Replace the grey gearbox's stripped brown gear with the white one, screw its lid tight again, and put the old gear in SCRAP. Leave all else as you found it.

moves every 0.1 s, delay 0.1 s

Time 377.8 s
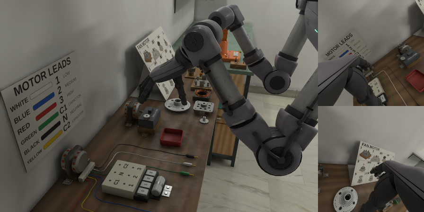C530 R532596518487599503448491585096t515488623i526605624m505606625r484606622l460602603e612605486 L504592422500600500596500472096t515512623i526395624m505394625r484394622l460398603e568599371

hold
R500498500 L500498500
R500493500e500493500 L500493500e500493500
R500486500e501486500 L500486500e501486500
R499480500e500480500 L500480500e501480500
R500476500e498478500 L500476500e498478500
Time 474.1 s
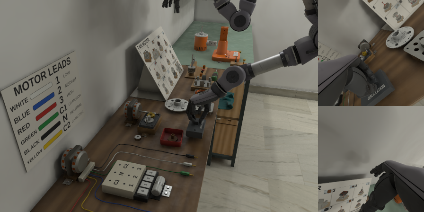C530 R514559606487599503448491585096t515488623i526605624m505606625r484606622l460602603e594568574 L537639471490598484596505472008t514466624i521443626m505443625r489460561l473462555e635556464

L479463506r500499497l500499498
L466467509
L456476512
L450482514r500499499l500499498
L448485515
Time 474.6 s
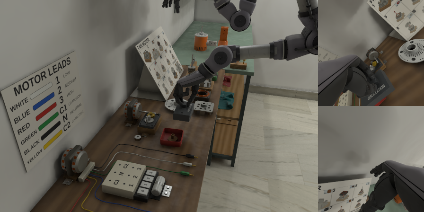C530 R514559606487599503448491585096t515488623i526605624m505606625r484606622l460602603e594568574 L522623475490598484596505472008t514466624i521443626m505443625r488459557l473461553e630559467

L449485514
L450486514r500499499l500499499
L455492512
L465503510
L476513507
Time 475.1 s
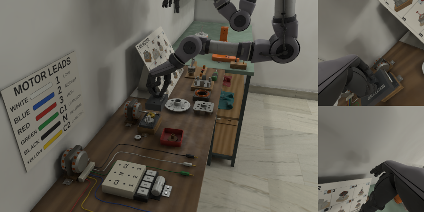C530 R514559606487599503448491585096t515488623i526605624m505606625r484606622l460602603e594568574 L497618482490598484596505472008t514466624i521443626m505443625r488457556l472460551e606569473

L487520504
L494524501
L498524500500500501500
L500519500
L501514500
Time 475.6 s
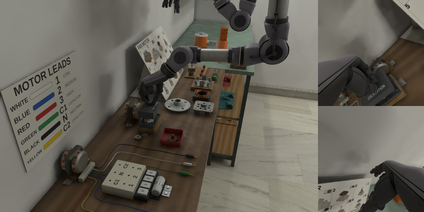C530 R514559605487599503448491585096t515488623i526605624m505606625r484606622l460602603e594568574 L491629484490598484596505472008t514466624i521443626m505443625r488457556l472460551e598570475

L500507500
hold
L500501500
hold
hold
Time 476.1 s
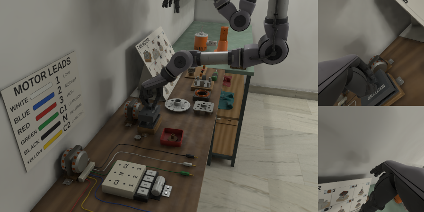C530 R514559606487599503448491585096t515488623i526605624m505606625r484606622l460602603e594568574 L491631484489598484596506472008t514466624i521443626m505443625r488457556l472460551e598570475

hold
L500501501
L500502501500499500500
L500503501
L500504500
L500505500
L499506500
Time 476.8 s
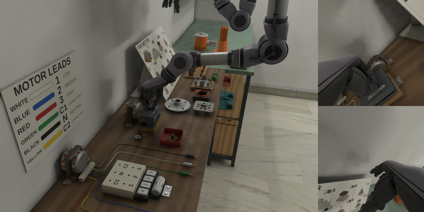C530 R514559606487599503448491585096t515488623i526605624m505606625r484606622l460602603e594568574 L491633484490598484596506473008t514466624i521443626m505443625r488457556l472460551e597570475

L499506500
L500505500
L501505500
L501506500
hold
Lm500510496
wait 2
